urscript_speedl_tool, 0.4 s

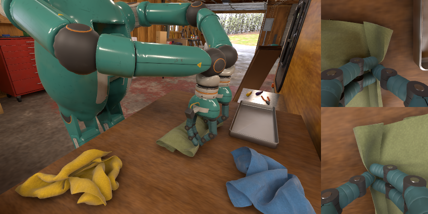R 127 307 443, -1 100 1, -76 -1 65, 0, tips 0 -8 145, 12 2 147, -12 3 146. L 202 307 552, 0 100 -1, 76 0 -65, 0, tips 0 5 145, 12 -4 146, -12 -4 146. Base. Camera 1138, 1 41 91, 100 -3 0

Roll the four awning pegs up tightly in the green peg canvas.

speedl(in_tool([-0.001, -0.007, 0.019, 0.00, 0.00, 0.00]), a=5) # right
rq_move(255) # right
set_thumb([0.000, 0.000, 0.000]) # right
set_index([0.000, 0.000, 0.000]) # right
set_middle([0.000, 0.000, 0.000]) # right
speedl(in_tool([-0.001, -0.001, 0.019, 0.00, 0.00, 0.00]), a=5) # left
rq_move(255) # left
set_thumb([0.000, 0.000, 0.000]) # left
set_index([0.000, 0.000, 0.000]) # left
set_middle([0.000, 0.000, 0.000]) # left
set_base([0.000, 0.000, 0.000])
